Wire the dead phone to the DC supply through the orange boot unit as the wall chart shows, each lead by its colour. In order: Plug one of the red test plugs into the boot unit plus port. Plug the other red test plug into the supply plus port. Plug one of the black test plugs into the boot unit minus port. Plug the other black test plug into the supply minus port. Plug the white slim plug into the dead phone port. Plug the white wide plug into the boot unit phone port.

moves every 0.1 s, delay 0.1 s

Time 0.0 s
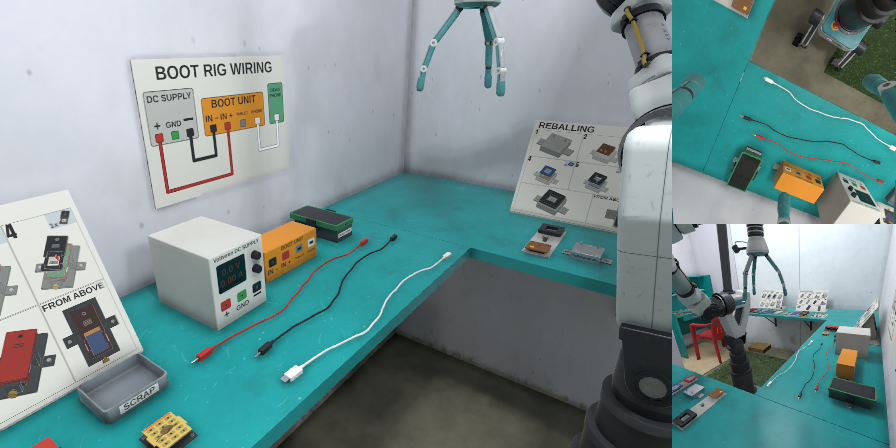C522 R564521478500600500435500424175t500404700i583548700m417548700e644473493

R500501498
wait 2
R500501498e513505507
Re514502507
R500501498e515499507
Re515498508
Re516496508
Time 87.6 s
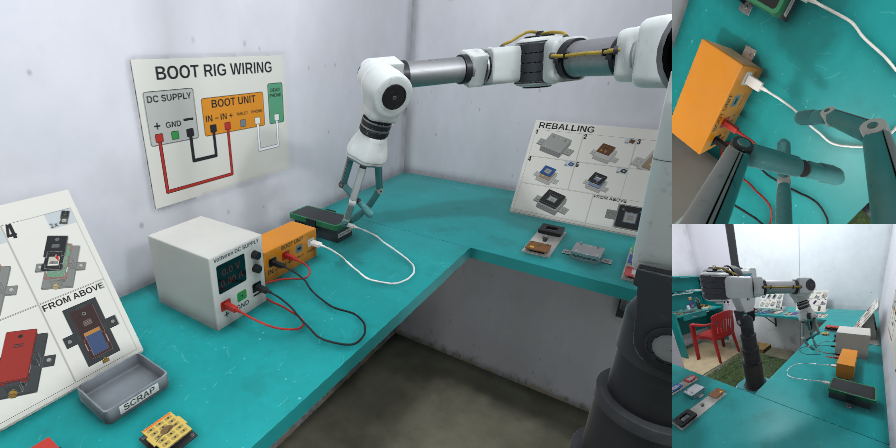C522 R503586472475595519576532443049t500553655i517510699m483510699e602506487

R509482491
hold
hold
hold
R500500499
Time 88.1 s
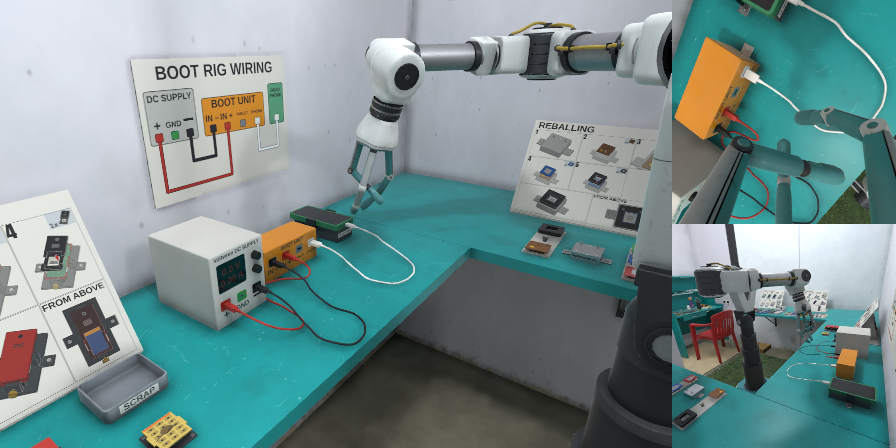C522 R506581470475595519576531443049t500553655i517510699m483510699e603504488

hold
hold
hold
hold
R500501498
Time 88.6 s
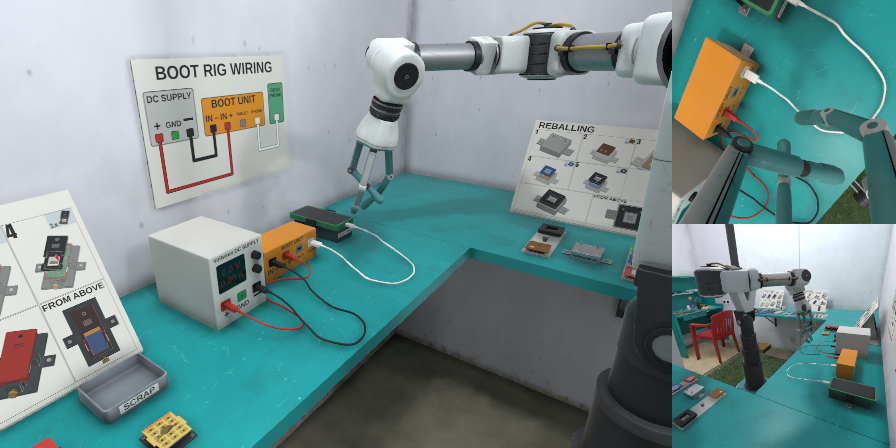C522 R506580470475595519576531443049t500553655i517510699m483510699e603504488

hold
hold
hold
hold
hold
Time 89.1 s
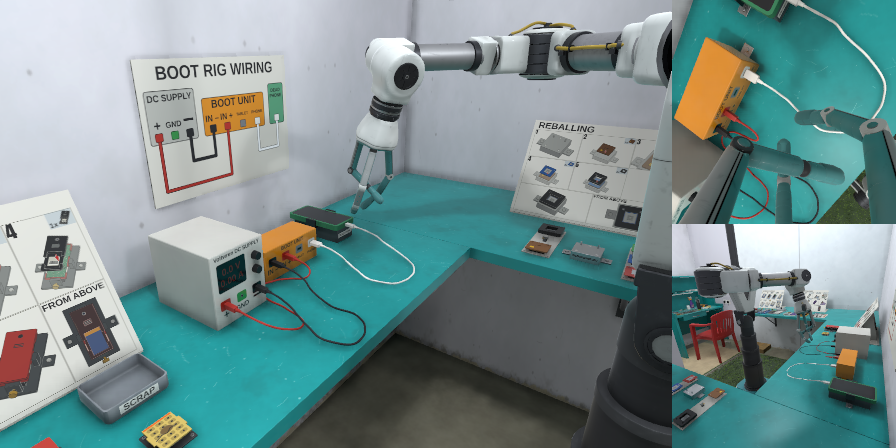C522 R506580470475595519576531443049t500553655i517510699m483510699e603504488

done
